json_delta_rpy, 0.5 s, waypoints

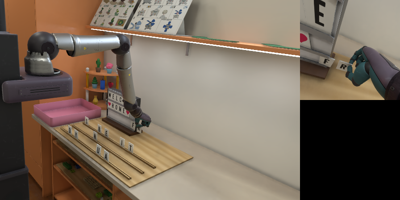R 667 80 82, 11 23 -97, 99 -9 9, 0, tips 18 38 106, 19 52 107, 7 45 63, -10 43 56, -22 42 51. Base. Camera -298 -1041 696, 64 71 -28, 75 -65 8

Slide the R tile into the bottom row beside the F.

{"arm": {"position": {"x": -2.1, "y": 25.9, "z": -2.1}, "rotation": {"roll": 2.0, "pitch": 0.0, "yaw": 0.5}, "thumb": {"thumb_x": 2.0, "thumb_y": 15.5, "thumb_z": -9.4}, "index": {"index_x": 2.8, "index_y": -13.3, "index_z": -9.7}, "middle": {"middle_x": 0.0, "middle_y": 0.0, "middle_z": -0.1}, "ring": {"ring_x": -0.5, "ring_y": -0.5, "ring_z": 0.5}, "little": {"little_x": 0.7, "little_y": -0.8, "little_z": 0.7}}, "base": {"forward": 0.1, "left": -0.1, "turn_left": 0.0}}
